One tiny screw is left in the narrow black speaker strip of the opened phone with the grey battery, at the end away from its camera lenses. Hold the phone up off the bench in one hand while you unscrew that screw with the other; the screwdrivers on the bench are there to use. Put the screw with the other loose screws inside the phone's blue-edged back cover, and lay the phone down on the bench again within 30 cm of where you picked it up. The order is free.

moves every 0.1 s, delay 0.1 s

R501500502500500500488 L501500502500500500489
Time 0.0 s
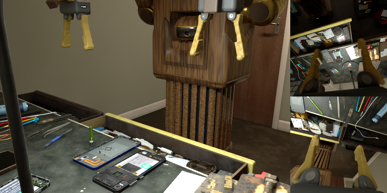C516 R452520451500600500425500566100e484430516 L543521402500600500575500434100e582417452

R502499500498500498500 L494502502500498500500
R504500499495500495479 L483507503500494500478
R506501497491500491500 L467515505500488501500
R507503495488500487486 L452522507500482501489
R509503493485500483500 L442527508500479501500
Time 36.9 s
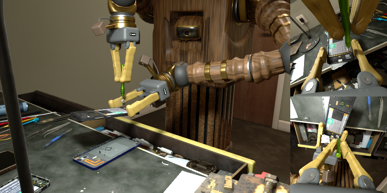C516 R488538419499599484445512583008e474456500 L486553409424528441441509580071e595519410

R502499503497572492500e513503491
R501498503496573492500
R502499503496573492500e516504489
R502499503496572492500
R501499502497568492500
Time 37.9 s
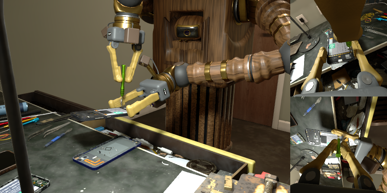C516 R488538419492599486588514545008e487449497 L486553409424528441441509580071e595519410

hold
hold
hold
R500500501501500498500
R500501501502500496500
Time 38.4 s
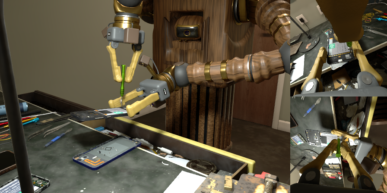C516 R488538420492599486588514544008e487448498 L486553409424528441441509580071e595519410

R499503501502500495500
R500505500502496497500
R500504501501477501500
R501502501502455505500
R502501501502438508500
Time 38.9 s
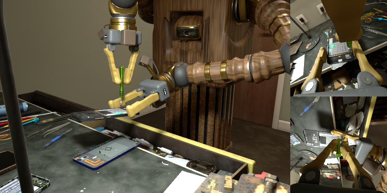C516 R487539419496599488586509551008e484451497 L486553409425528441441509580071e595519410

R502501501502430509500e485528493
R502501501502427509500
R501501502502426508500
R502501502502426509500e485529494
R502501502502426509500
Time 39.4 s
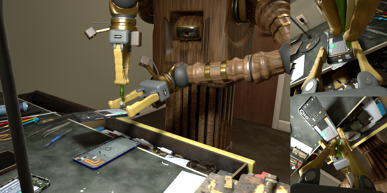C516 R487539419496599488510512599008e479455497 L486553409425528441441509580071e595519410

R503501501503426509500
R503501501503426509500
R502501502503426509500e491528494
R502501503502426509500
R501501503502426508500
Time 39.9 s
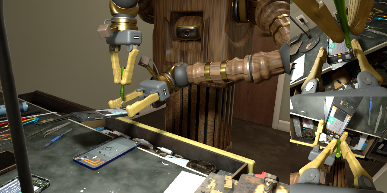C516 R488539419496599488419504559008e475459498 L486553408424528441441509580071e595519410

R501502503502426508500e493526494
R502502503502426509500
R502502503502426509500e495525494
R501501503502426509500
R501501502503426509500
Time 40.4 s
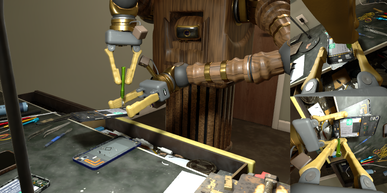C516 R488539419497599488408493462008e471464498 L486553409424528441441509580071e594519410

R501502503502426509500e498523493
R501501503502425509500
R501501503502425509500
R500501503502426509500e499522493
R500501502502426509500
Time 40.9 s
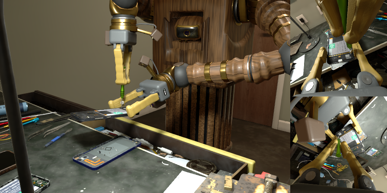C516 R488539420497599489487488402008e469467499 L486553409424528441441509580071e595519410

R500501502502426509500
R500502502502426509500e501519494
R501501501502426509500
R501501501502426509500e502519494
R501501501502429509500
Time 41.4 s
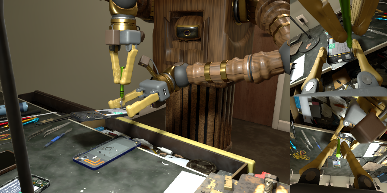C516 R487539420496599489579496438008e467470499 L486553409425528440441509580071e594519410

R501497502501448506500
R501494503500474503500
R502494503499510499500e504508495
R502495502499540495500e506508494
R502497502498560493500e507507493
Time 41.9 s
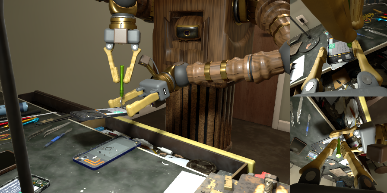C516 R487538420496599488600503492008e466471499 L486553409424528441441509580071e595519410

R502498502498568492500
R502499503497571492500
R503499503497572492500e508505492
R503499502497573492500
R502499502497573491500
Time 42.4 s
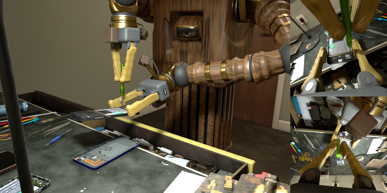C516 R487538420496599488555492417008e467468499 L486553409424528441441509580071e595519410

R502499502497573491500e508505492
R501498501498573491500
R502499501498573491500
R502499501498573492500e510505492
R502499502497572492500
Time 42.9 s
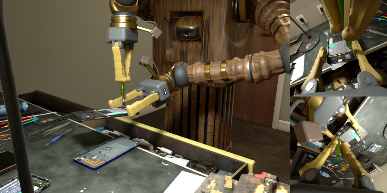C516 R488538420497599489457488411008e469465499 L486553409424528441441509580071e595519410

R501498501497572492500e507506494
R501499501497573492500
R501499501497573491500
R501498501497573491500e509505492
R500498502497573491500
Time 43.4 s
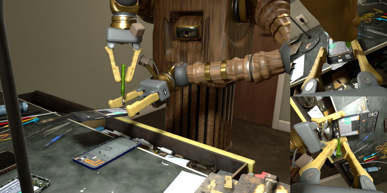C516 R488538419496599488401495491008e472462498 L486553409424528441441509580071e595519410

R500499502497573492500
R500499501498573492500e510506493
R501499502497572492500
R500498502497573491500
R500499503497573491500
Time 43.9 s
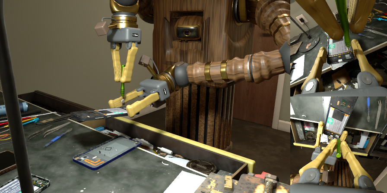C516 R488538419496599488441507580008e475458498 L486553409424528441441509580071e595519410

R500498502497573491500e511505492
R501499502497572492500
R500499503497572492500e510507491
R501499503497573492500
R501498503497569492500
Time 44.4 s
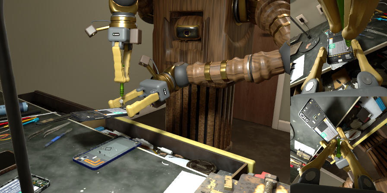C516 R487538419496599488538513592008e481453498 L486553409424528441441509580071e595519410

R501499502498550494500
R501498502499528497500
hold
hold
hold
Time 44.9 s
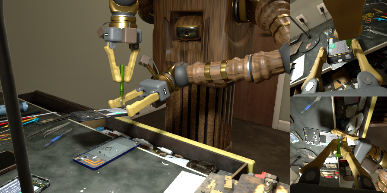C516 R487538419496599488586509550008e485450497 L486553409424528441441509580071e595519410

hold
R502501502
R502503503
R502505503
R501505502500497500500
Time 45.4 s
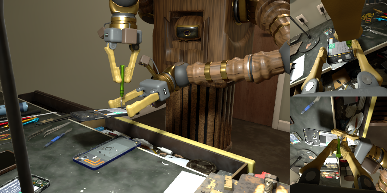C516 R487539419496599488586509550008e485450497 L486553409424528441441509580071e595519410

R501503502500478502500e487524492
R501502502501456505500
R501502502502438507500
R501501502503430508500
R501501502503427508500e482531493
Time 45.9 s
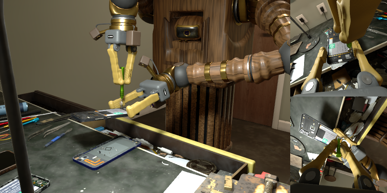C516 R487539419496599488554512584008e482452497 L486553409425528441441509580071e595519410

R501501502503426508500
R501501502503426508500
R502502502503426509500e488530493
R502502502503426509500
R502502502503426508500
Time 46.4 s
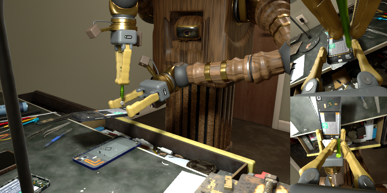C516 R487539419496599489455508589008e477457498 L486553409424528441441509580071e595519410

R501502502503426508500
R502501502503426508500e493528493
R502501502503426509500
R502502502503426508500
R501502502503426508500e495525495
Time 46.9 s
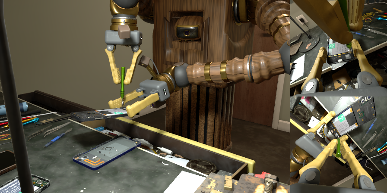C516 R488539419496599489400497507008e473462498 L486553409424528441441509580071e595519410

R501502503503426508500
R501502503503425508500
R502502503503425509500e496524496
R502502503503426509500
R501502503502426508500
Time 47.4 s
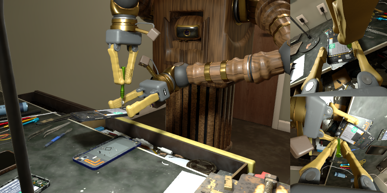C516 R488539419495599489444489418008e470465498 L486553409424528441441509580071e594519410

R500502503503426508500
R500502502503426508500e499521495
R501502502503426509500
R501502502503426509500e499522495
R501501502503426508500
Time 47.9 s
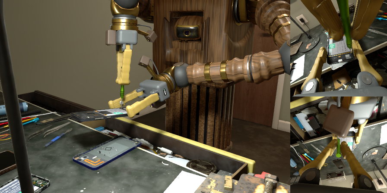C516 R488539419495599489542492410008e468468498 L486553408425528440441509580071e594519410

R501501502503426508500
R500502502503425508500e500519496
R501501502502429508500
R501498502502448506500
R501495503501474503500
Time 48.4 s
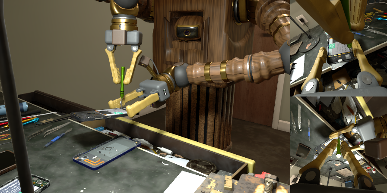C516 R487539420495599488599503487008e467471499 L486553409424528441441509580071e595519410

R501494503499510498500
R502496503498541495500e505507495
R502497503497561493500e505507495
R502499502497569492500
R502499502497572492500
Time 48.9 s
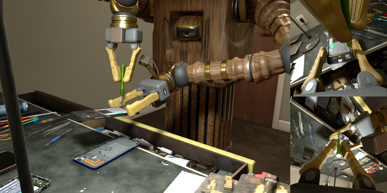C516 R488538420496599488590499457008e467470499 L486553409424528441441509580071e595519409

R502499502497573492500e509505492
R502498502497573492500
R502499501497573492500
R502498501497573492500e509505493
R501498501497573492500
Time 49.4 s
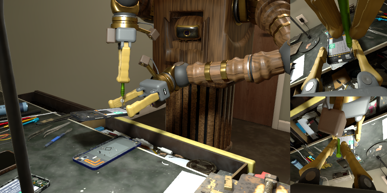C516 R488538420495599489510489401008e468467499 L486553409424528441441509580071e595519410

R501498502497573492500
R501499502497574492500e508506493
R502499501497574492500
R501499501497574492500
R501499501497573492500e509506493
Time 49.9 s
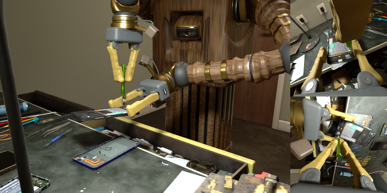C516 R488538419495599489420490441008e471464498 L486553409424528441441509580071e595519410

R501499502497573492500
R500499503496573491500
R500499503496573492500e508503494
R500499502497573492500
R501498501497574492500e510506492
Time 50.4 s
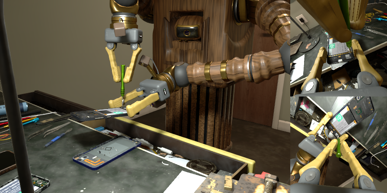C516 R488538419496599489408501539008e473460498 L486553409424528441441509580071e595519410

R501498502497574491500
R501498502497574492500
R501499503497573492500e510504493
R501499502497573492500
R500499503496573492500
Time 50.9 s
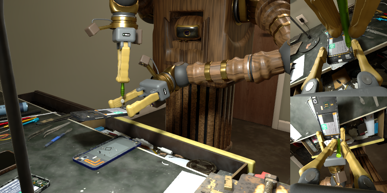C516 R488538419496599489487510599008e478456498 L486553409424528441441509580071e595519410

R500499503496573492500e511505491
R501499503497573492500
R501498503497570492500
R501498502498551494500
R502498502498529497500
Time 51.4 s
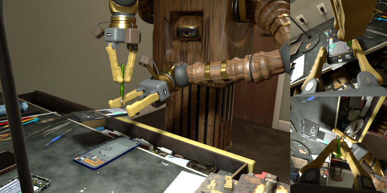C516 R487538420496599488577510563008e483451498 L486553409424528441441509580071e595519410

R502499502
hold
hold
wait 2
R501500502
R501501502500500500500
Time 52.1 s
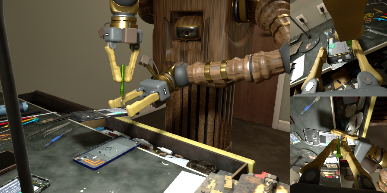C516 R487538420496599488587509549008e486450497 L486553409424528441441509580071e595519410

R501504501e493522491
R501505501500496500500e492523491
R501504501501477503500e489524493
R501502502502455506500e486525494
R501501502502438508500
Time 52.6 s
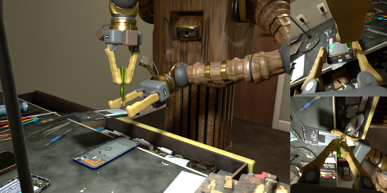C516 R487539419496599488579510560008e484451497 L486553408425528441441509580071e595519410

R501501502502431508500
R500501501503428508500e483529495
R501501502503426509500
R501501501503426509500
R501501502502426509500e486529494
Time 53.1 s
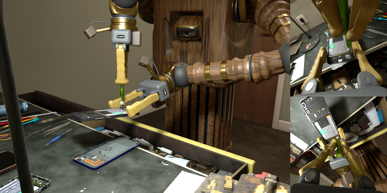C516 R487539419496599488495512599008e479455498 L486553409425528441441509580071e595519410

R501501502502426509500
R501502502502426509500
R502501501503426509500e491528494
R502502502503426509500
R502502502503426509500
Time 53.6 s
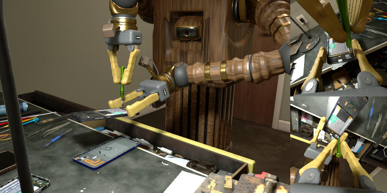C516 R487539419496599488412502547008e474459498 L486553409424528441441509580071e595519410

R502502502503426509500e495526494
R502501502503426509500
R502501502503426509500
R501501503502426509500e496523494
R501502503502426509500
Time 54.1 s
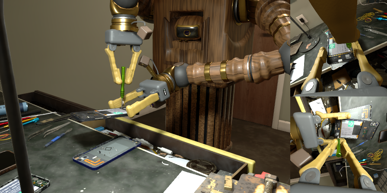C516 R488539419496599489415491448008e471464498 L486553409424528441441509580071e595519410

R501502503502426509500
R501502502503425509500e498523495
R501501502503425509500
R501502502503426509500
R501502503502426509500e499521494
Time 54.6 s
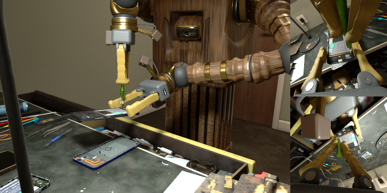C516 R488539419496599488502489401008e469467498 L486553408425528440441509580071e594519410

R501502503502426509500
R501502502503426509500
R501501502503426509500e502520494
R501501502503426509500
R501501503502429508500
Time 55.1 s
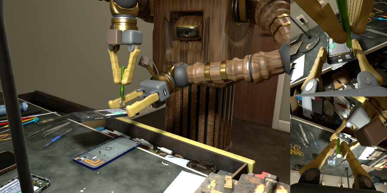C516 R488539419496599489587498451008e467470498 L486553409424528441441509580071e594519410

R501498503501448506500
R501494503501474503500
R502494502500511499500e506508494
R502495502498541495500e505508494
R502497502497560493500e506507493
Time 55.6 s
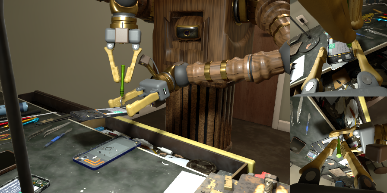C516 R488538420496599488600503491008e467471499 L486553409424527441441509580071e595519409

R502499502497569492500
R501499502497572491500
R501499502497573491500e507505493
R501498502497573491500
R501499502497573491500
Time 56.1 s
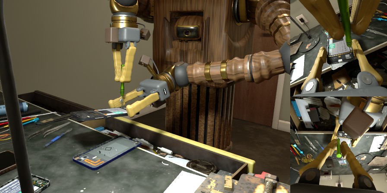C516 R488538420496599488549491413008e467468499 L486553409424528441441509580071e595519410

R502499502497573491500e508505492
R502499501498573492500
R501498501498573491500
R500498502497573491500e508506491
R501498502497573492500
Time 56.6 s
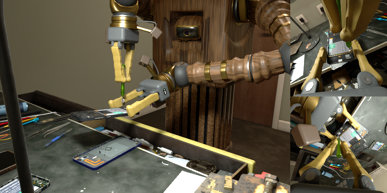C516 R488538419497599488451488414008e469465499 L486553409424528441441509580071e595519410

R501499502497573492500
R501499502497574491500e508505492
R501499502497574491500
R501499502497574491500
R500499502497573491500e509505492
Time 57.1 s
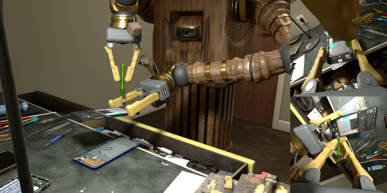C516 R487538419496599488400496499008e471462499 L486553409424528441441509580071e595519409

R501498502497573492500
R500499503497573491500
R501499503497573491500e510504492
R501499503497573491500
R501499502497573491500e510506492
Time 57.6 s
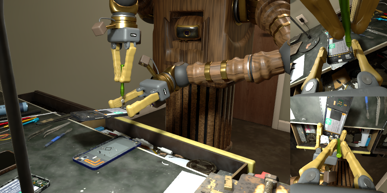C516 R487538419496599488448508585008e475457498 L486553409424528441441509580071e595519410

R501499503497574491500
R502498502497574492500e511506491
R501498502497574492500
R501498502497573491500
R501499502497569492500
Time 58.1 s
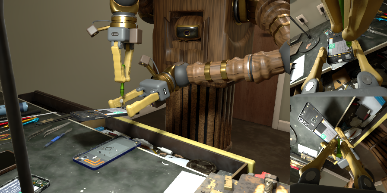C516 R487538420496599488547512587008e481453498 L486553409424528441441509580071e595519410

R502499502498550494500
R502499502499528497500
hold
hold
hold
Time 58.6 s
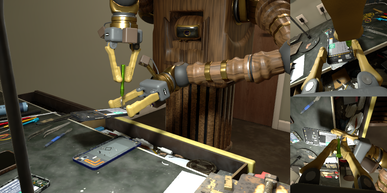C516 R488538420496599488586509550008e486450497 L486553409424528441441509580071e595519410

R501499502500501500500
hold
hold
hold
R502500503
R502501503
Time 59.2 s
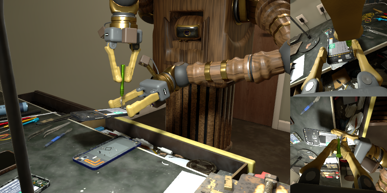C516 R487538420496599489587509549008e486450497 L486553409424528441441509580071e595519410

R502503503
R501504502500496500500e492521493
R501504502500479502500e487524493
R501502502501459505500e483526494
R501501502502443507500
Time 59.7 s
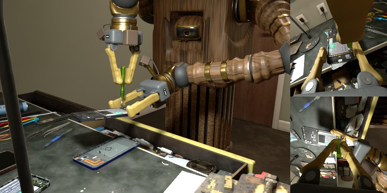C516 R488539420496599488580510559008e485451497 L486553409425528441441509580071e595519410

R500501502502436507500
R500501501503433507500
R500501501503433507500
R501501502502432508500e485529493
R501501502502432508500
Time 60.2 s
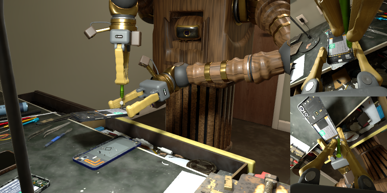C516 R487539420496599489504511599008e479455498 L486553408425528441441509580071e595519410

R501501502502432508500
R501501501503432507500
R502501501503432508500e492529492
R501501501503432507500
R501502502502432507500
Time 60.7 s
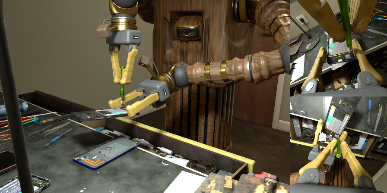C516 R487539419496599489421504561008e475459498 L486553409424528441441509580071e595519410

R501502502502432507500
R502502502502432508500e496525493
R502501502502432508500
R502501502503432508500
R502501502503432508500
